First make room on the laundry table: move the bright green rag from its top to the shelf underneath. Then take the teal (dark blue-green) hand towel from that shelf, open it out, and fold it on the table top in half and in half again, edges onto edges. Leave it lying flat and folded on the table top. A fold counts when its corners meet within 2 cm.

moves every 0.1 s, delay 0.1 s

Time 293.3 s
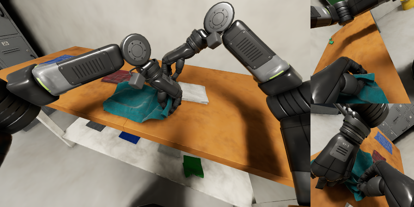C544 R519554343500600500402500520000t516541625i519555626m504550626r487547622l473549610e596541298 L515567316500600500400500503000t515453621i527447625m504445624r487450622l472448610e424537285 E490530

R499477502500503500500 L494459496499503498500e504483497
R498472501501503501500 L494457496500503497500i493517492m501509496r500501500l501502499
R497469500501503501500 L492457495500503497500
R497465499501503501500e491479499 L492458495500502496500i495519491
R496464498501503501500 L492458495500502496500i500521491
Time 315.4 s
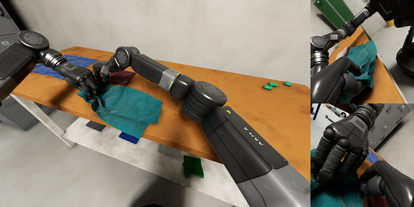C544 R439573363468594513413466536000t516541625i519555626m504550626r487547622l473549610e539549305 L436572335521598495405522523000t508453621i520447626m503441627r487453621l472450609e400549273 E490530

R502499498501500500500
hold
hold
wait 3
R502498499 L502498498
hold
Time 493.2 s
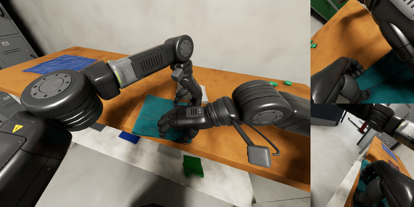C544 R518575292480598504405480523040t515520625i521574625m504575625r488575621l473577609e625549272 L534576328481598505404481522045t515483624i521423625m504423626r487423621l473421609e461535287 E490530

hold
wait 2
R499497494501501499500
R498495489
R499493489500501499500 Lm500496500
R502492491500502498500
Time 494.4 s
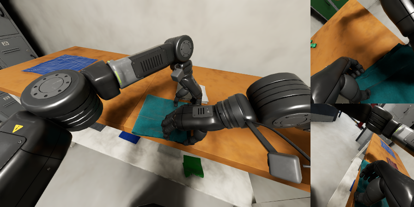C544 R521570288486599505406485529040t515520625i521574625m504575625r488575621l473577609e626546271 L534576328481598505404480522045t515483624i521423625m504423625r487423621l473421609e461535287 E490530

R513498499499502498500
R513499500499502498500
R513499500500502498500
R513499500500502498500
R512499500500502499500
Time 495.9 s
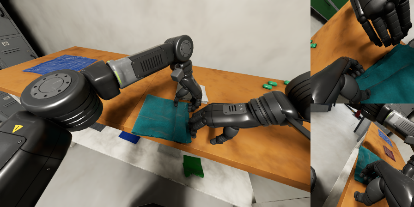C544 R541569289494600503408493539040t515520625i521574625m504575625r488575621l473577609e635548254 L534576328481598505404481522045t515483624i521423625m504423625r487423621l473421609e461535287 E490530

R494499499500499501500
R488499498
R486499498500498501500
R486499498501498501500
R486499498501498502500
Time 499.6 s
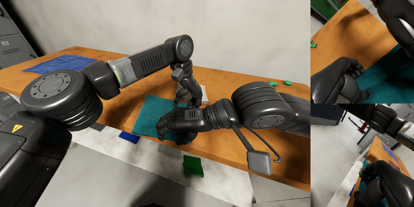C544 R517575290481598505405481523040t515520625i521574625m504575625r488575621l473577609e625549274 L534576328481598505404481522045t515483624i522423625m504423626r487423621l473421609e461535287 E490530

R502499504
R502499504
Lm500497501
hold
hold
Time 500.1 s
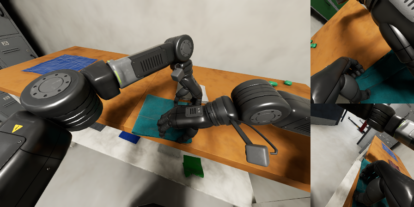C544 R518575292481598505405481523040t515520625i521574625m504575625r488575621l473577609e625549273 L534576328481598505404481522045t515483624i522423625m504423625r487423621l473421609e461535287 E490530

R500499500
R501500501500500501500
R502501501
R501502500501501502500
R500501499
Rt500499500
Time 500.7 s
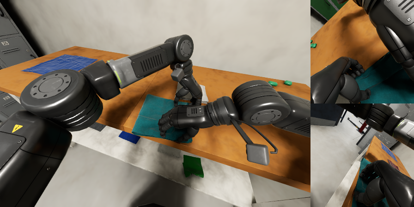C544 R519576293479598505405479523039t515520625i521574625m504575625r488575621l473577609e626550271 L534576328481598505404481522045t515483624i522423625m504423625r487423621l473421609e461535287 E490530

hold
R499500499
L499500499
L500494498500500500500
Rt500498500 L500488498499500499500m500497500
L502484499498500496500m500499500
L503485500498500492500m500502499e499497500
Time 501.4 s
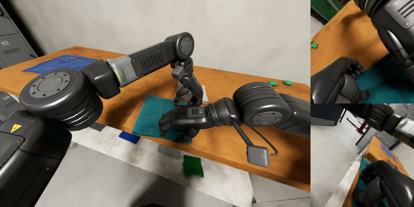C544 R519576293479598506405478523039t515520624i521574625m504575625r488575621l473577609e626550271 L534574327482598504404481522046t515483624i522423625m504420626r487423621l473421609e461535287 E490530

L505490502497501488500e496501501
Rt499497500 L506495503496502485500m500502500e494506502
L508497504496502482500
L509498504496502482500m500501500
L508499503496502483500e496517503
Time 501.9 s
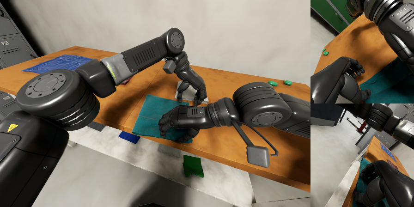C544 R519576293479598506405478523040t515519624i521574625m504575625r488575621l473577609e626550271 L539570329504600498403505525045t515483624i522423625m504422626r487423621l473421609e458536288 E490530

L508501502496501484500e496514503
L505506501497501490500e498512501
L501511500499501496500e500510501
L499507499500500499500
Rt500498501 L499502499
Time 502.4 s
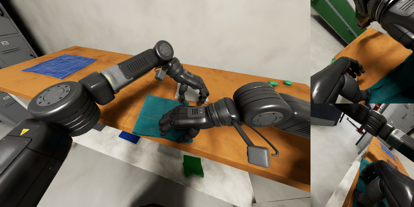C544 R519576293479598506405478523040t515519624i521574625m504575625r488575621l473577609e626550271 L543572330526596492407527526045t515483624i522423625m504423625r487423621l473421609e456543289 E490530

hold
Rt501499501
hold
R499501499
Rt501498500
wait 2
L500500500
L500502501500500499500
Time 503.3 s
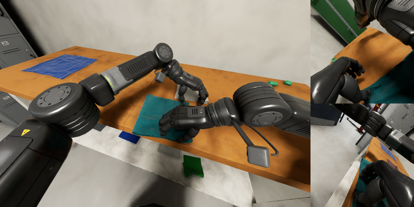C544 R519576293479598506405478523040t515519625i521574625m504575625r488575621l473577609e626550271 L543573330526596493407527526045t515483624i522423625m504423625r487423621l473421609e456544289 E490530

Rt501498500 L501504501
L501504499
L500502498
hold
hold
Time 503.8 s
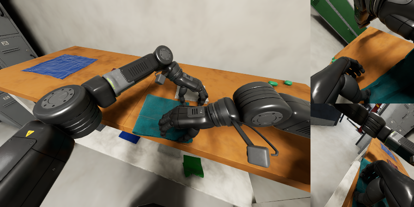C544 R519576293479598506405478523040t515519624i521574625m504575625r488575621l473577609e626550271 L544575331527596492407528526045t515483624i522423625m504423625r487423621l473421609e457545289 E490530

hold
L501500499
L502500500
L503499500
L503499501t500501500
L503499501
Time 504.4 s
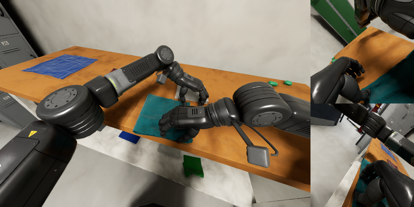C544 R519576293479598506405478523040t515519624i521574625m504575625r488575621l473577609e626550271 L545575331526596492407527526045t515483624i522423625m504423625r487423621l473421609e458545289 E490530

L502499500
L503499500
L502499500
hold
L500500499
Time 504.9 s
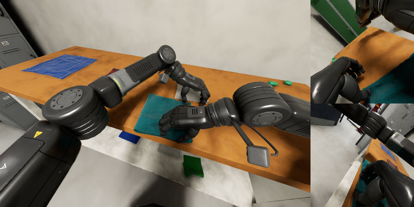C544 R519576293479598506405478523040t515519624i521574625m504575625r488575621l473577609e626550271 L546575332526596492407528526045t516484624i522423625m504423625r487423621l473421609e461545288 E490530

hold
Rt501499501
Lt499500501
L500499499
L502499500t498500500
L503500500
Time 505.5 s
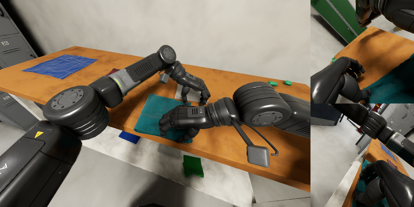C544 R519576293479598506405478523040t515519625i521574625m504575625r488575621l473577609e626550271 L547575332526596492407527526045t516483625i522423625m504423625r487423621l473421609e462545288 E490530

Rt501498500 L503500500
L502499501
L502499501
L503499500
L503499500t498500500
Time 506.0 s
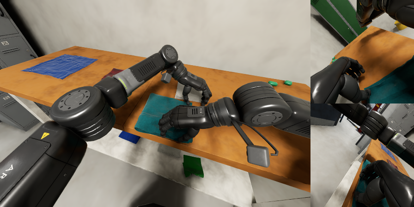C544 R519576293479598506405478523040t515519625i521574625m504575625r488575621l473577609e626550271 L549575333526596492407527526045t515483624i522423625m504423625r487423621l473421609e466545288 E490530

hold
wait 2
L499500499
hold
Rt502498500 L499500500
L500501500
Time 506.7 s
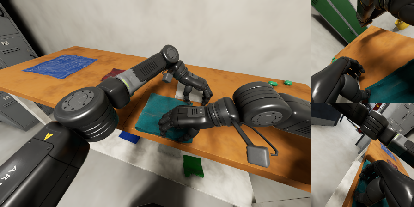C544 R519576293479598506405478523040t515519625i521574625m504575625r488575621l473577609e626550271 L549575334526596492407528526045t515483624i522423625m504423625r487423621l473421609e468545287 E490530

hold
Lt497501500
hold
L499500499
Lt497502500
Rt502499500
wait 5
Lt497502500
Rt502499501
hold
hold
hold
hold
Lt496503500
Rt502498500
hold
hold
hold
R498497496499499499500
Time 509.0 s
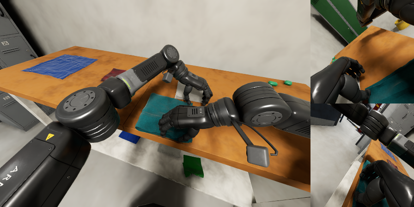C544 R519576293479598506405478523040t515519624i521574625m504575625r488575621l473577609e626550271 L550575334526596492407527526045t515483624i522423625m504423625r487423621l473421609e468545287 E490530

R498493493e499494501
R497492491499500499500
R498492489t499501500 Lt500503500
R502491491500502498500t498501500
R506490495500504497500 Lt501502500
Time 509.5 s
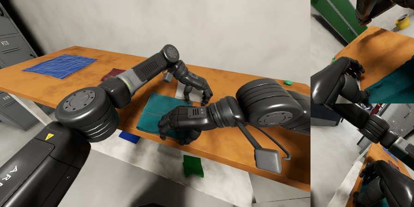C544 R518573289481598504405481523041t516518625i521574625m504575625r488575621l473577609e626547272 L550575334526596492407527526045t512484624i522423625m504423625r487423621l473421609e468545287 E490530

R508490497499504497500 Lt501502500
R508492498499503497500 Lt502502500
R509494499499503497500
R511497499499503498500 Lt502502500
R512499499
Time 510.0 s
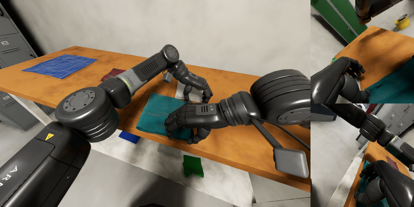C544 R523569288486599504406486530040t515519624i521574625m504575625r488575621l473577609e627545269 L550575334526596493407527526045t513484624i522423625m504423625r487423621l473421609e468545287 E490530

R513500499500502498500 Lt502502501
R512499499
R511499500500502498500 Lt502501501
R512499500499502498500
R512499499 Lt502501500
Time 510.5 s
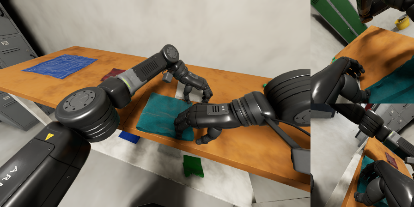C544 R531569288489599504406489533040t515519624i521574625m504575625r488575621l473577609e631546263 L549575334526596493407527526045t514483625i522423625m504423625r487423621l473421609e468545287 E490530

R512499499499502499500 Lt503502500
R512499499
R512499499500502498500 Lt502502500
R512499500500502498500
R512499500500502498500
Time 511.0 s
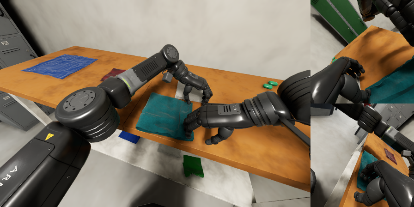C544 R538569288492600503407491536040t515519624i521574625m504575625r488575621l473577609e634547256 L549575334526596493407527526045t516483624i522423625m504423625r487423621l473421609e468545287 E490530

R511499499
R506499499499501499500
R502499499
Lt500501501
hold
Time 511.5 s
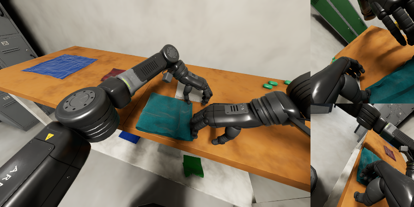C544 R542569288493600502408493538040t515519624i521574625m504575625r488575621l473577609e635548252 L549575334526596493407527526045t516483624i522423625m504423625r487423621l473421609e468545287 E490530

L499498498
L498489498t500502500
L495478498500500500500
L488472497501499501500t500500499
L480474497501498503500
L475477497501497504500e474484501
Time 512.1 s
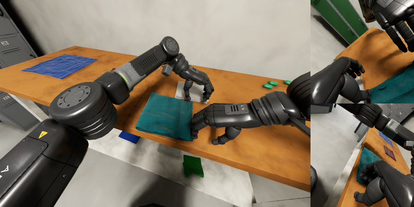C544 R542569288493600502408493538040t515519624i521574625m504575625r488575621l473577609e635548252 L547568334526596493407527526046t516485625i522423625m504423625r487423621l473421609e466541287 E490530

L473480496501496504500t499499500e471484502
L471483496501496504500e470487501
L470487498500496503500e472490500
R499499499 L469491499500497503500
L468495500500497503500
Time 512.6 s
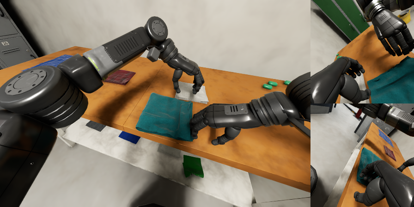C544 R542570289493600502408493538040t515519624i521574625m504575625r488575621l473577609e635548252 L533559333519598496404520519045t515483624i522423625m504423625r487423621l473421609e450534288 E490530

L467495501501497504500
L467495501501497503500
L468496500500497503500
L469497500500497503500e479495496
L472497500500497503500e481494495
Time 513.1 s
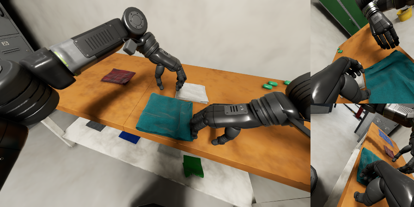C544 R542570289493600502408493538040t515519624i521574625m504575625r488575621l473577609e636548252 L516557334514599498402514514045t515483624i522423625m504423625r487423621l473421609e436532287 E490530

L478497500500498502500
L487498500500499502500
hold
hold
hold
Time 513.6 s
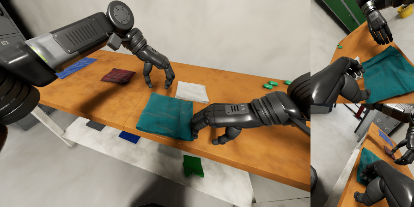C544 R542569288493600502408493538040t515519624i521574625m504575625r488575621l473577609e636548252 L507556334510599499401510511045t515483624i522423625m504423625r487423621l473421609e430530285 E490530

R504488498501501500500t500497500i500503500m500503500r500503500l500503500 L491493500500498500500t500503500i499497501m500497500r500497500l500496500
R509476498501503499500t500492500i500509500m500508500r500509500l500506500 L484487501500496500500t500509500i499491501m500491500r500491500l500491500
R513470498501504499500t500486500i500514500m500513500r500514500l500511500 L480483501501496499500t500514500i500486500m500486500r500486500l500489500
R516471499500504500500t500483500i500517500m500516500r500516500l500513498 L479483501501496500500t500517500i500484500m500483500r500484500l500488498
R519472500500505500500t500482500i500514501m500518500r500515500l500513496 L478483502500495500500t501515501i500483500m500483500r500483500l500488496
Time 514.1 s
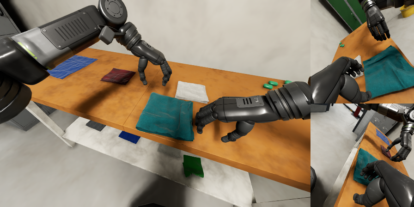C544 R545562288494600503409493542055t515512625i521583625m504582625r488583621l472584610e636547251 L502552335510599499401510507061t515491624i521415626m504415625r487414622l473412609e426528283 E490530

R521474501501506500500t500483499i500517499m500518500r500518500l500512495 L479482503500495500500t501516499i500488500m500484500r500485500l499487494
R523475502501506500500t500488498m500513499l499513494 L479483502500496500500i500494499e493491495
R524477502500506500500r500508500 L479483502500496500500i500496499r500495500e493491494
R523477502500505500500m500502500l500504498 L480483502500495500500l500498499e493492494
R523477502501506500500i500501500r500501500 L479483502500495500500e494492495
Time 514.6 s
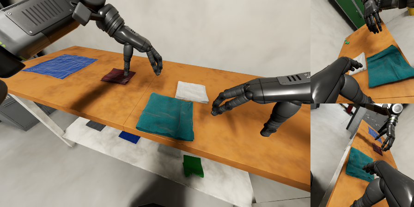C544 R557549289493600504414492551096t515489623i521605624m504606625r488606622l472604603e637547246 L491543337510599500401510499096t516511623i521399626m504394626r487394622l472396602e421524280 E490530

R523477502500506500500 L479484502500496500500e494491495
R524476502500506501500 L480483502500496500500e497493495
R524477502501505501500 L479484502500495500500e497494497
R523477502501505500500 L480484502500495500500e496493494
R520479502500505500500 L482485501500496500500
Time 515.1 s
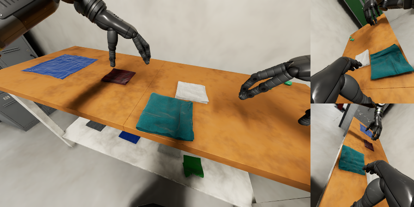C544 R570537291492599506420490559096t515488623i521605625m504606625r488607622l472604602e638547244 L481535339510599501401510490096t516512623i521395624m504393626r487393622l472396602e418520278 E490530

R515484501500504500500 L486488501500497500500
R509491500 L491493501
R503496499500501499500
L499499498
hold
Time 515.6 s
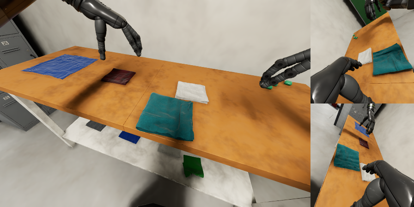C544 R578530292492599506423490564096t515488623i521605625m504606625r488607622l472604602e637546246 L475530340510599501402510485096t516512623i521395624m504393626r487393622l472396602e417518276 E490530

hold
hold
hold
hold
hold
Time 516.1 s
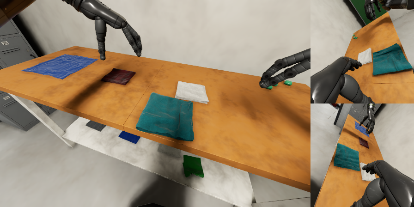C544 R578530292493600506424490564096t515488623i521605625m504606625r488607622l472604602e637546246 L475530340510599501402510485096t516512623i521395624m504393626r487393622l472396602e417518276 E490530

hold
hold
hold
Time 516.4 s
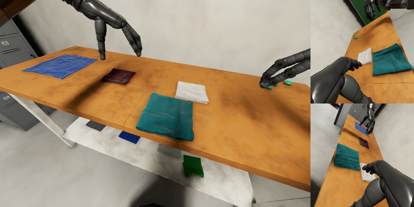C544 R578530292493600506424490564096t515488623i521605625m504606625r488607622l472604602e637546246 L475530340510599501402510485096t516512623i521395624m504393626r487393622l472396602e417518276 E490530

hold
hold
hold
hold
hold
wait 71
done
